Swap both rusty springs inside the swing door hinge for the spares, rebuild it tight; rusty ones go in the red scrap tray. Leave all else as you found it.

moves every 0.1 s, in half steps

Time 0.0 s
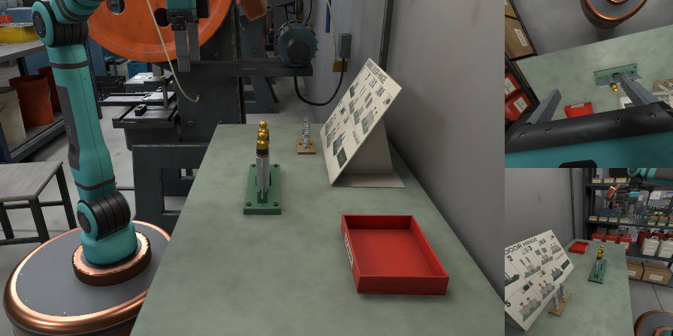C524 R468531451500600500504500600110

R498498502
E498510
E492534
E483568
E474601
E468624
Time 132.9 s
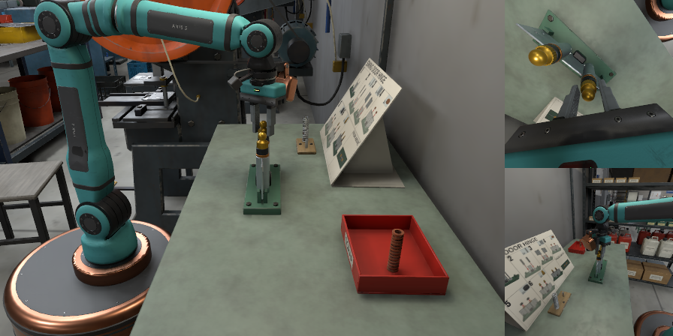C524 R505583493500600500429500571036

R497498500500652497500
R497496501498650499500
R497498501500650500500
R498498502500650500500
R498498502500652500500
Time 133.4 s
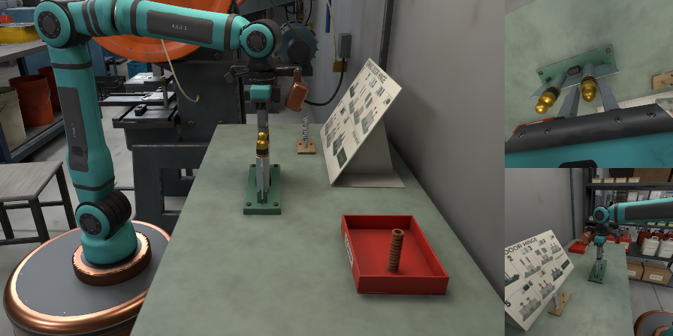C524 R505583493500600500525500597036

R498498500500652500500
R498498501499652498500
R498498501499652498500
R499498502500652500500
R499496502500652500500
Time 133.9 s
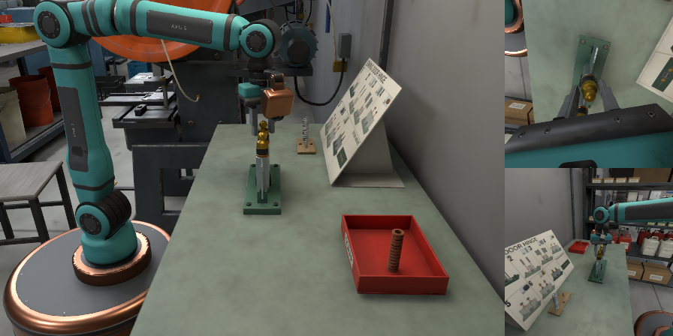C524 R505583493500600500596500528036

R500498500500652500500
R498498500500650500500
R498498500500650500500
R498498501500650500500
R498498501500652500500
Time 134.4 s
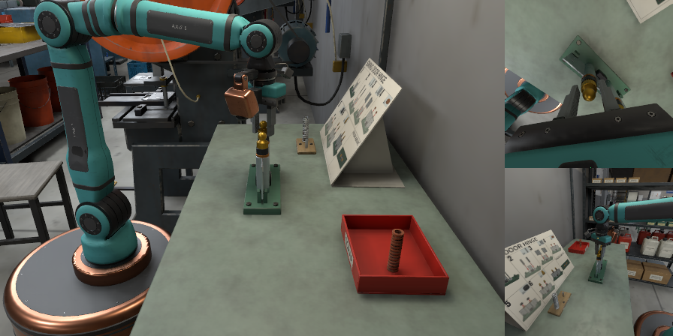C524 R505583493500600500573500432036

R499498501500652500500
R499498502501644498500
R497496501501606498500
hold
R498496502500524500500
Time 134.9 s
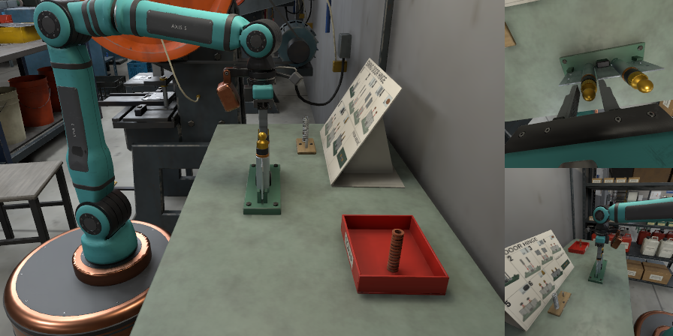C524 R505583493501600500497500400036

R498498502500506500464
hold
hold
hold
R498498502500492500500
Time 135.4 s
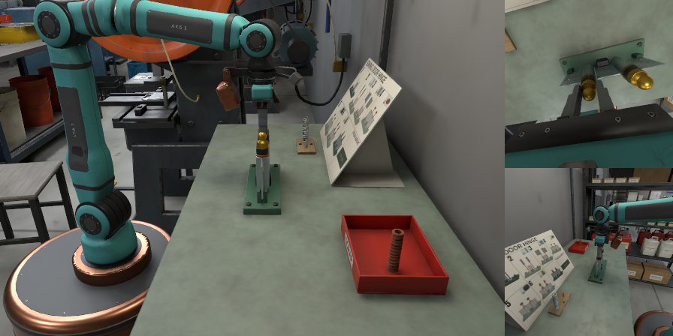C524 R505583493500600500494500400027

R498498502500454500500
R498498502500410500500
R498498502500372500500
R498498502500356500500
R497498501499350502500
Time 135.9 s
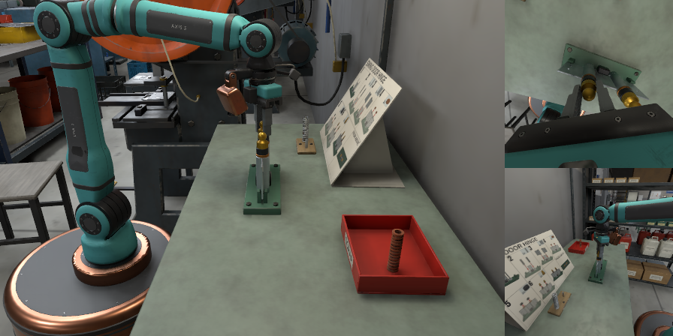C524 R505583493501600500557500418027

R499498502499348502500
R499498502499346502500
R498498501500346500500
R497498504500346500500
R499498502500348500500
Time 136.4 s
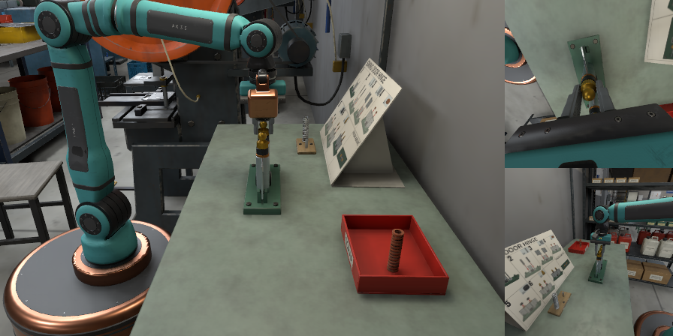C524 R505583493500600500600500508027

R498498502500348500500
R498498502500348500500
R497498503500348500500
R496498502500350500500
R497498503499350501500
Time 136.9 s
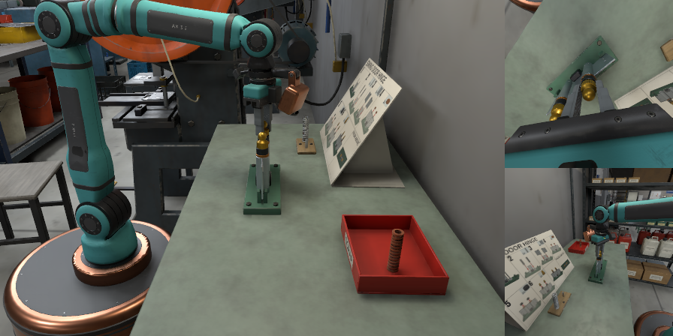C524 R505583493500600500545500590027

R497498502498348501500
R496498501498348501500
R496498503498348500500
R496498502500348500500
R496498501500348500500
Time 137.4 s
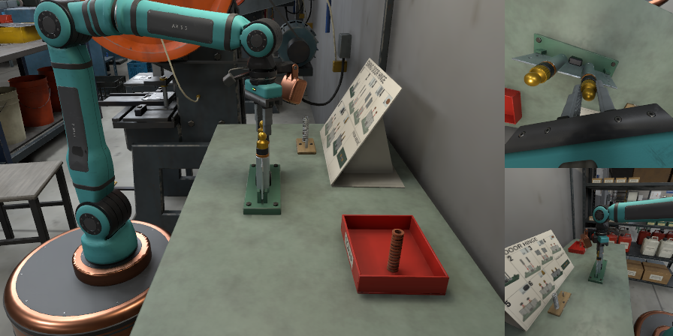C524 R505583493500600500446500584027

R497498501500348500500
R497498500500348500500
R497498500498348501500
R496498502498350501500
R498498501498350501500
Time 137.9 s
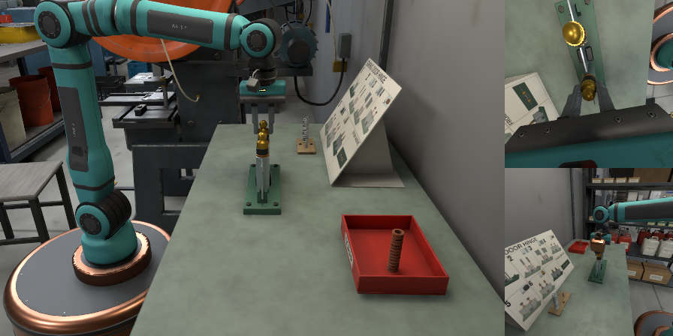C524 R505583493500600500400500496027

R498498500498348500500
R498498502500348500500
R497498501500356500500
R497498501500394500500
hold
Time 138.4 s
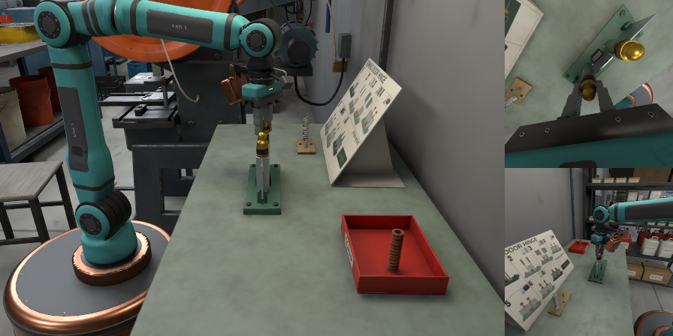C524 R505583493500600500443500418027

hold
hold
hold
hold
R498498501500500500510
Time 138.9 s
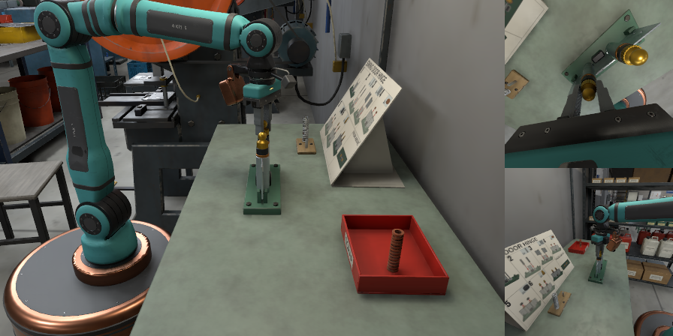C524 R505583493500600500448500415027

R498498501500500500509
hold
hold
R498498501500524500500
R498498501500568500500
R498498501500610500500
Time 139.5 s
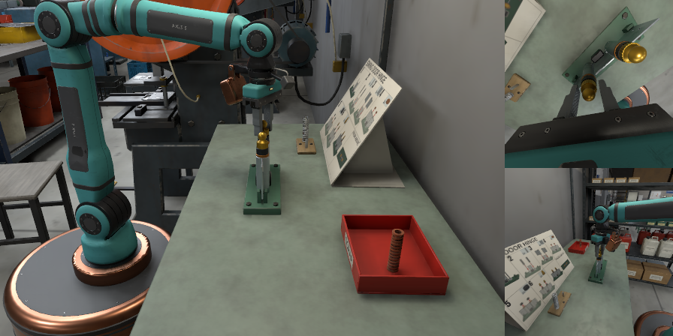C524 R505583493500600500439500421036

R498498501500638500500
R497498500500648500500
R497498501500650500500
R497498501500652500500
R498498502500652498500
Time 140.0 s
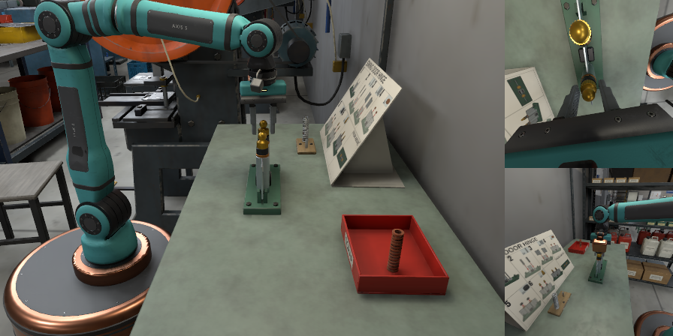C524 R505583493500600500400500506036

R498496500500652498500
R498496501499652498500
R498496501500650500500
R498498501500650500500
R499498502500650500500
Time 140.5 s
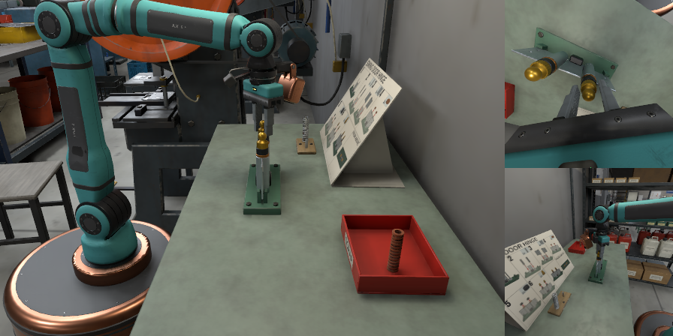C524 R505583493500600500454500589036

R497498501500652500500
R498498501501652498500
R498498502500652498500
R498498500500652498500
R498498501500652500500
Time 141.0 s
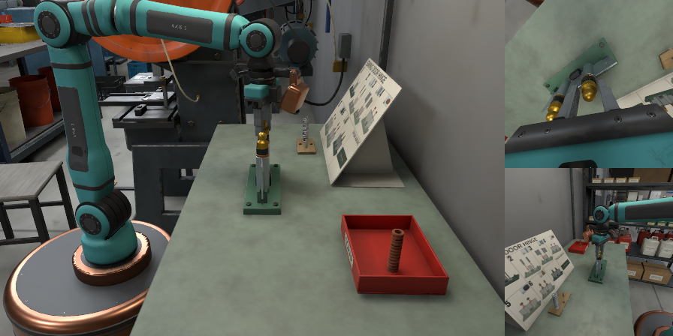C524 R505583493500600500544500590036

R498498501500652500500
R499498501500652500500
R499498502500652500500
R497498501500652500500
R498498502500650500500
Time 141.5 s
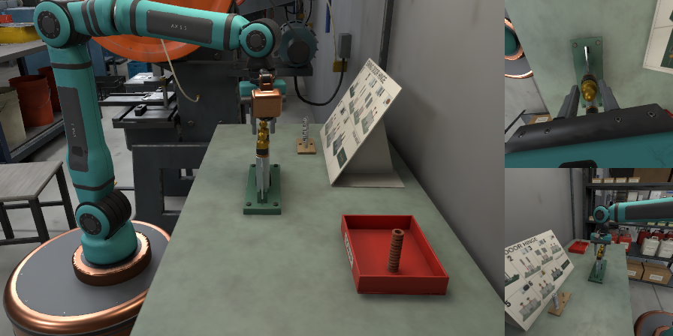C524 R505583493501600500600499497036

R498498500500650500500
R498498500500650500500
R498498501500652500500
R498498501500652500500
R499498502501652498500
